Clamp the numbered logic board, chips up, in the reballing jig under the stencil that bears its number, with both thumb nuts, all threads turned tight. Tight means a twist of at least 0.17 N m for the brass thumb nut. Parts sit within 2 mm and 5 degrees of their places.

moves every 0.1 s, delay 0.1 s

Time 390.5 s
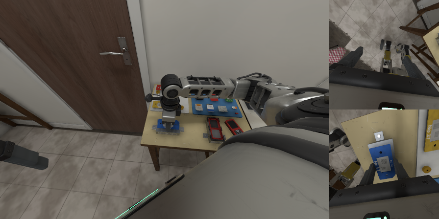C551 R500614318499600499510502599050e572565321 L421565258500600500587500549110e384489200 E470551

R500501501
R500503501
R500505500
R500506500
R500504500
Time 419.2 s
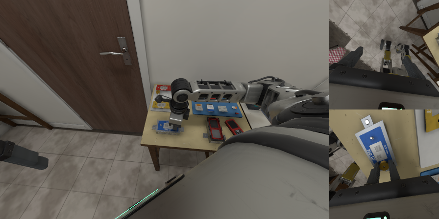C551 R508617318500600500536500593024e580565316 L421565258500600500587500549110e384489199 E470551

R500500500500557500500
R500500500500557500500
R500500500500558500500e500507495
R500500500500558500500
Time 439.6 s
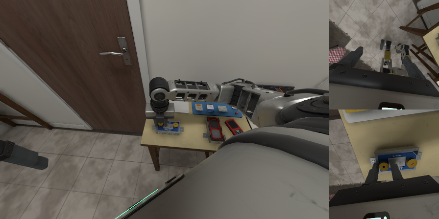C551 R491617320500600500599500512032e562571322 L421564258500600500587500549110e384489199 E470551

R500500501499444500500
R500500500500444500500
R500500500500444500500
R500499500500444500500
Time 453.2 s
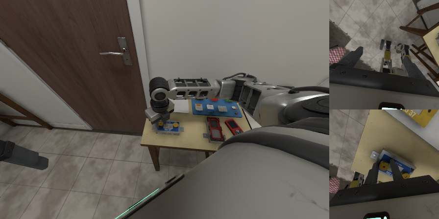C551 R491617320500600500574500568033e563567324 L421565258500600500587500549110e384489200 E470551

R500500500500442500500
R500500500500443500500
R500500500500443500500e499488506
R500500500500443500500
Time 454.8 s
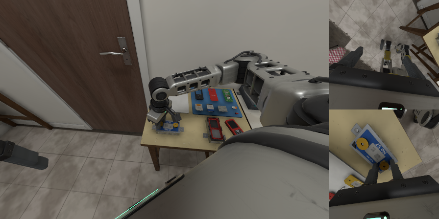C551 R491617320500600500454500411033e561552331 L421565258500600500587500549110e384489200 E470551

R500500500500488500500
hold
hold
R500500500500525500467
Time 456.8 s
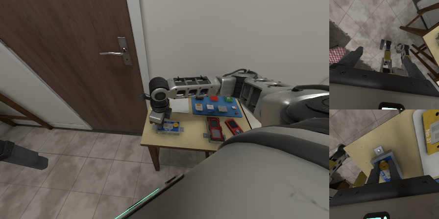C551 R491617319500600500543500590024e562564326 L421564258500600500587500549110e384489199 E470551

R500500500500558500500
R500500500500557500500
R500500500500557500500
R500500501500558500500
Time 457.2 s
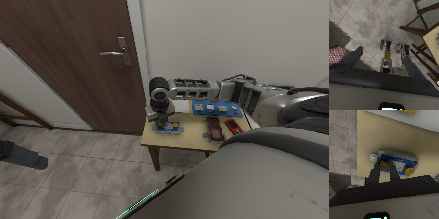C551 R491617319500600500597500525024e562568324 L421564258500600500587500549110e384489199 E470551

R500500501500558500500
R500500501500557500500e499510493
R500500500500557500500
R500500500500558500500
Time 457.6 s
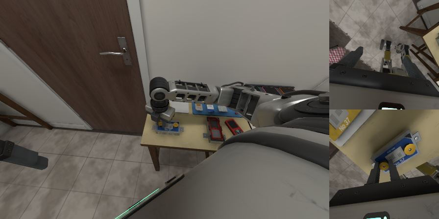C551 R491617320500600499581500441024e562574320 L421564258500600500587500549110e384489199 E470551

R500500500500554500500
R500500500500533500500
R500500500500511500500
hold
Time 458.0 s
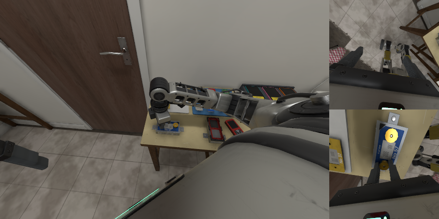C551 R491617320500600500531500405024e561579316 L421565258500600500587500549110e384489200 E470551

hold
R500500500500476500510
R500500500500452500508e503485511
R500500501500444500500
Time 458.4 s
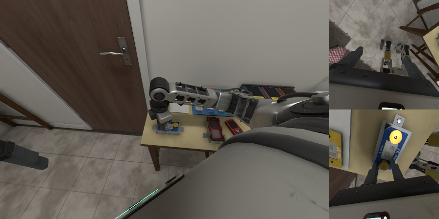C551 R491618319500600500554500416034e561578317 L421565258500600500587500549110e384489200 E470551

R500500500500444500500
R500500499500444500500
R500500500500443500500
R500500500500443500500
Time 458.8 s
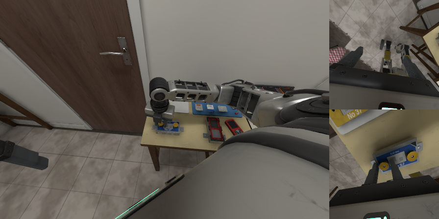C551 R491618319500600500599500485032e562572321 L421565258500600500587500549110e384489200 E470551

R500500500500444500500
R500499500500444500500
R500499500500443500500e501487507
R500500500500443500500
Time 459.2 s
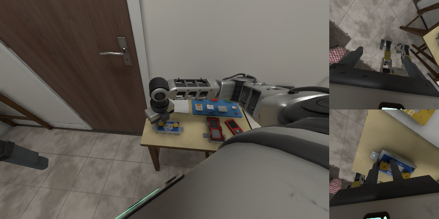C551 R491617319500600500576500565032e562567324 L421565258500600500587500549110e384489200 E470551

R500500500500444500500
R500500500500444500500
R500500501500444500500
R500500500500443500500
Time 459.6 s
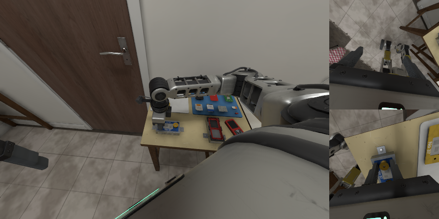C551 R491617320500600500500500600032e563563326 L421565258500600500587500549110e384489200 E470551

R501500500500443500500
R500500500500444500500e499489505
R500500500500444500500
R500500500500443500500
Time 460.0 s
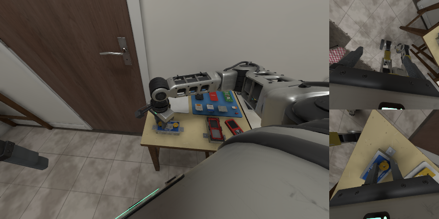C551 R491618320500600500424500565032e562559328 L421565258500600500587500549110e384489200 E470551

R500500500500443500500
R500500500500444500500
R500500500500444500500
R500500500500443500500
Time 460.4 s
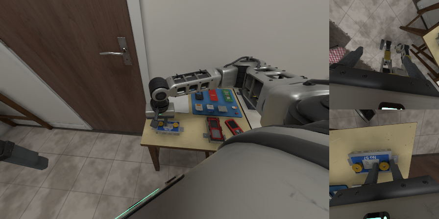C551 R491618320500600500401500485032e562555330 L421565258500600500587500549110e384489200 E470551

R500500500500447500500
R500499500500468500500
R500500500500489500500
hold
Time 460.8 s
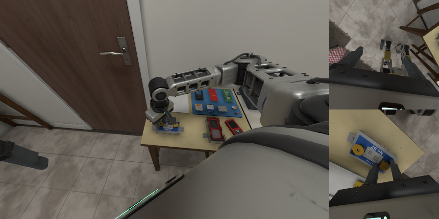C551 R491617320500600500428500431032e561553331 L421565258500600500587500549110e384489199 E470551

hold
R500500500500525500468e500500500
R500500500500549500500
R500500500500558500500
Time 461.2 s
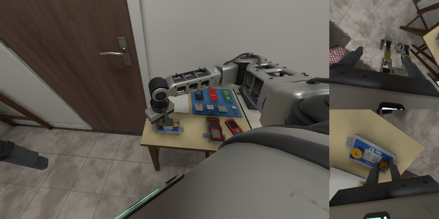C551 R491617320500600500413500451024e561553331 L421565258500600500587500549110e384489199 E470551

R500500500500558500500
R500500500500558500500
R500500500500559500500
R500500500500559500500
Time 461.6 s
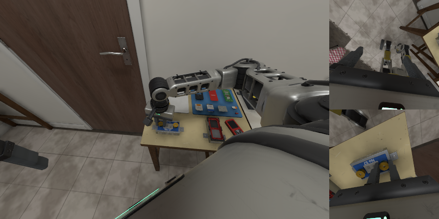C551 R491618320500600500407500536024e562557329 L421565258500600500587500549110e384489199 E470551

R500500500500558500500e500507497
R500500500500558500500
R500500500500558500500
R500500500500558500500
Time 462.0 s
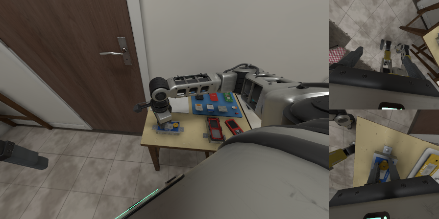C551 R491618320500600500469500595024e563560328 L421565258500600500587500549110e384489199 E470551

R500500500500558500500
R500500500500558500500e500506497
R500500500500559500500
R500500500500559500500
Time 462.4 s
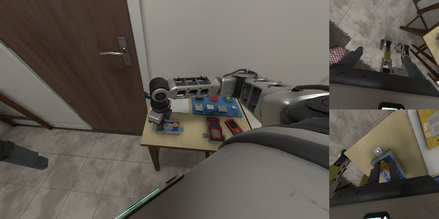C551 R491618319500600500554500584024e563564326 L421564258500600500587500549110e384489199 E470551

R500500500500558500500
R500500501500558500500
R500500501500559500500
R500500500500559500500
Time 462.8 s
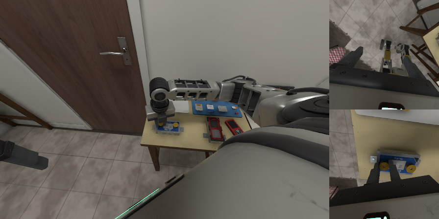C551 R491618320500600500599500512025e563569323 L421565258500600500587500549110e384489199 E470551

R500500499500559500500e499511493
R500500500500559500500
R500500500500555500500
R500500500500534500500
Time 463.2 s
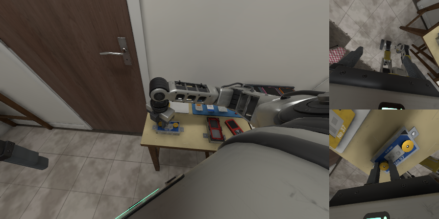C551 R491618320500600500572499431025e562574320 L421565258500600500587500549110e384489200 E470551

R500500500500513501500
hold
hold
R500500500500517500500
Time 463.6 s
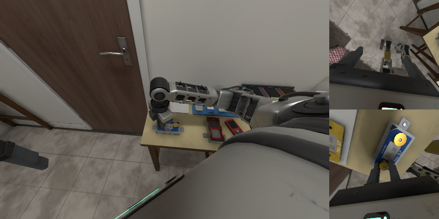C551 R491618320500600499557500418025e562577318 L421565258500600500587500549110e384489200 E470551

R500500500500532500500
R499500500500524500500
hold
hold
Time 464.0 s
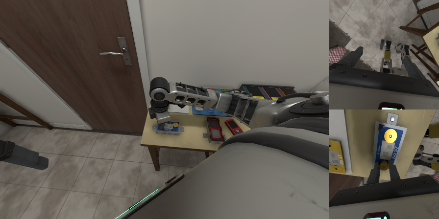C551 R491618320500600499529500404024e561579316 L421565258500600500587500549110e384489200 E470551

R499500500500501500500
hold
R499500500500501500514
hold
R500500500500500500500
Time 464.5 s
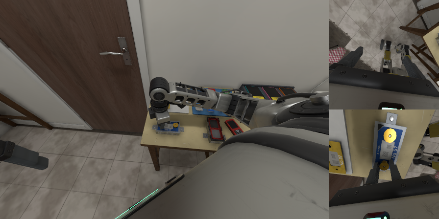C551 R491618320500600500528500404038e561579316 L421565258500600500587500549110e384489200 E470551

hold
hold
hold
R500488500e498494506
R499474500501498501500
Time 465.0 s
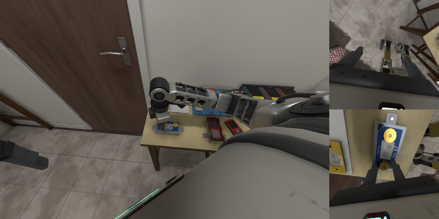C551 R491618320500600500528500404038e561579316 L421565258500600500587500549110e384489200 E470551

R497465503506491504500
R495461506512483508500
R493463509517476510500
R492468510520472510500
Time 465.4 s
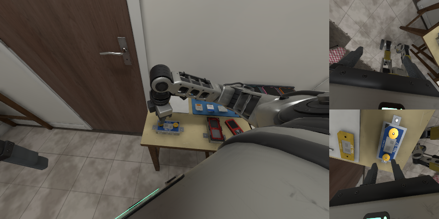C551 R490603321493599509541511409038e561574321 L421564258500600500587500549110e384489199 E470551

R491471510523471509500
R491473509525472507500
R493477508522477505500
R495482506518483503500
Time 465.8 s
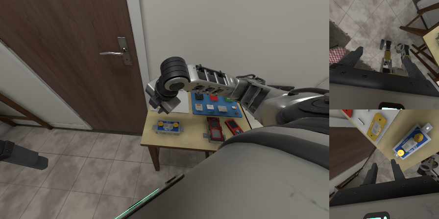C551 R486590325471590534570544444038e567567323 L421564258500600500587500549110e384489199 E470551

R497490503510491502500
hold
R500500501500500500500
hold
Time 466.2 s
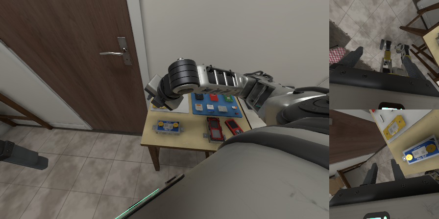C551 R485585327462582543576554464038e570564323 L421564258500600500587500549110e384489199 E470551

R500500500
hold
hold
hold
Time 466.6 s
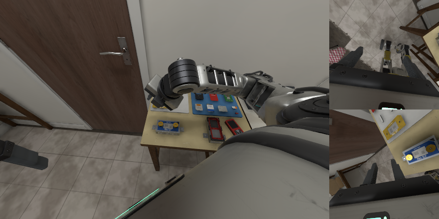C551 R485585327462582543576554464038e570564323 L421564258500600500587500549110e384489199 E470551

hold
hold
hold
hold
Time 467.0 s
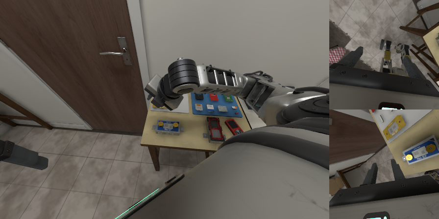C551 R485585327462582543576554464038e570564323 L421564258500600500587500549110e384489199 E470551

done
